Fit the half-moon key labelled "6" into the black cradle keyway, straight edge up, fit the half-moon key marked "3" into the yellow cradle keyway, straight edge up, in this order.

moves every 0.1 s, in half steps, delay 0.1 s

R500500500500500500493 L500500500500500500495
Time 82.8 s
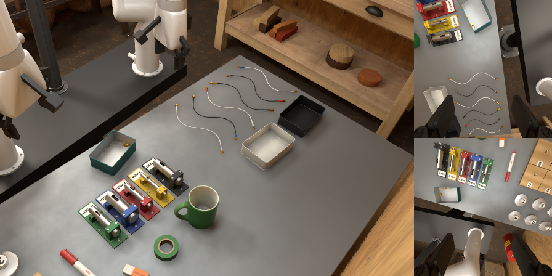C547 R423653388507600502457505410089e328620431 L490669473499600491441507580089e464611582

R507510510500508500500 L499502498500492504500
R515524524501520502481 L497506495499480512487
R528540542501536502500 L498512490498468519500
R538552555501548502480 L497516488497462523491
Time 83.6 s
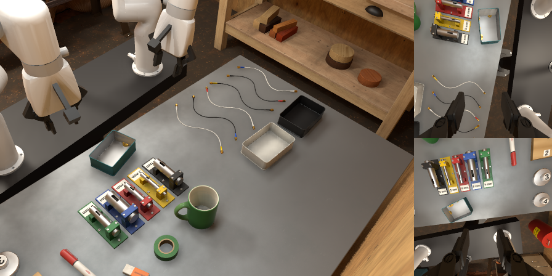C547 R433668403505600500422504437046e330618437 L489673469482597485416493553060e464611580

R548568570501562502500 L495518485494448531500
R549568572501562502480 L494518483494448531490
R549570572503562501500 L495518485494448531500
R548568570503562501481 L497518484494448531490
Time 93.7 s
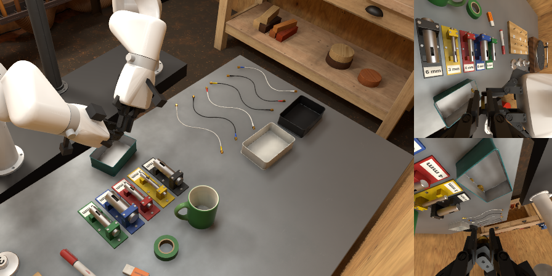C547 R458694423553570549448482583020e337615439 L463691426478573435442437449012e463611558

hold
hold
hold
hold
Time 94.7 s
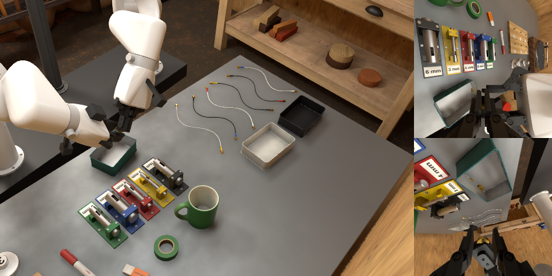C547 R458694423553570549448482583032e337615439 L463691426478573435442437449005e463611558

hold
R489486490 L512500501504498494500
R476474476 L525500502509496485500
R465468452 L530504499511494480500
R456476439 L529510496512494479500
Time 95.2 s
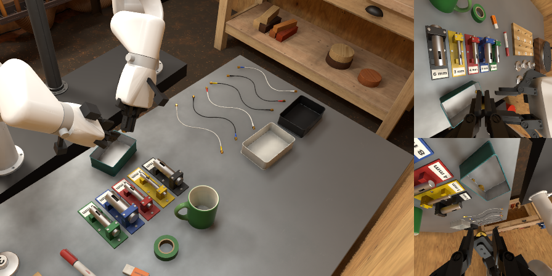C547 R454691420553569549448482583032e335616441 L467691426484577438439443445005e464611558

R451480421e496502502 L526516495516494477500
R448486416501500502500e505498496 L526514495515494475500
R449492418 L528514494514494474500
R453492422 L529516496516494473500
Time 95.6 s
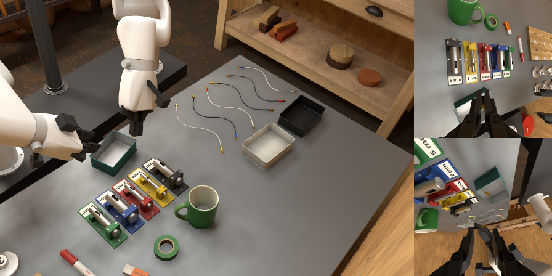C547 R446688407553569548448482583032e333617442 L471694425498583444434457438005e465612555

R463494438501500502500 L528514494516494473500
R474494457 L531516495516492473500
R486498478 L540528495522490466500
L542536492524490461500
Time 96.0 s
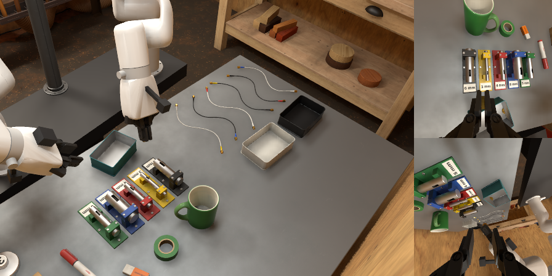C547 R438686394553570549448481583032e336616441 L478697424517587454431478431005e465613550

L532540494517492470500
L517540499509496485500
L503528501
hold
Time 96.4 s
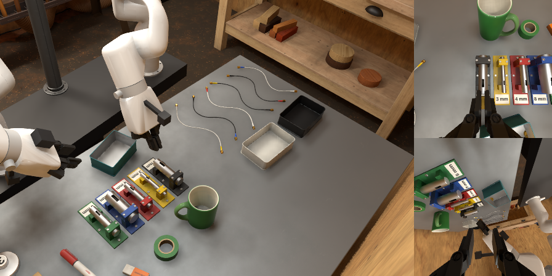C547 R437686393553570549448481583032e337616441 L484706423537587466433500426005e465616542

hold
hold
L500500500
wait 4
L509508491503498497500
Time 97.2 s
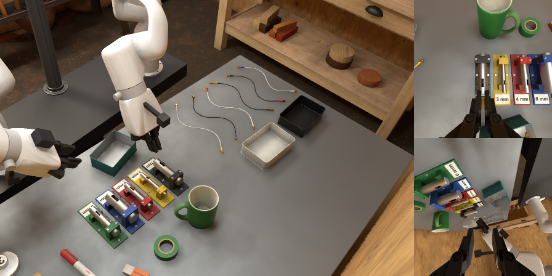C547 R437686393552570549448481583032e337616441 L484707423537587466432500426005e465616541

L521514484506498493500
L529522478507498492500
L529522478507500492500
L522524481506500495500
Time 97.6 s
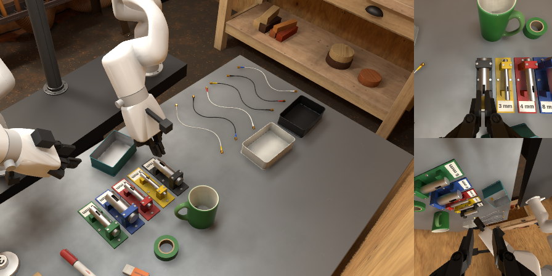C547 R437686393552570549448481583032e337616441 L488709420540586470433505426005e465618536

L511522491
L503512497
hold
hold
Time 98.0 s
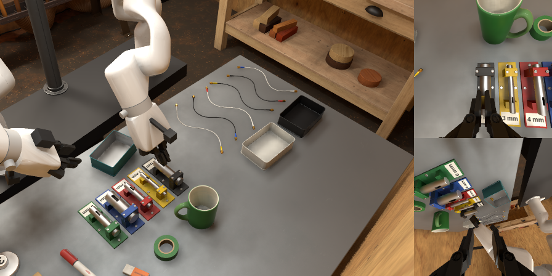C547 R437686393552570549448481583032e337616441 L491713418542586472434509426005e466621532

hold
hold
L500504500
L500508500
hold
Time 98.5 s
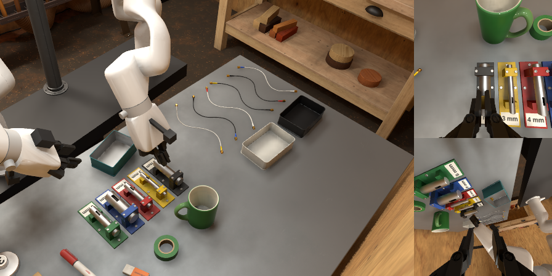C547 R437686393552570549448481583032e337616441 L491713418542586472433508426005e466621532

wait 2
L500502500
L499502498
hold
L497502497
hold
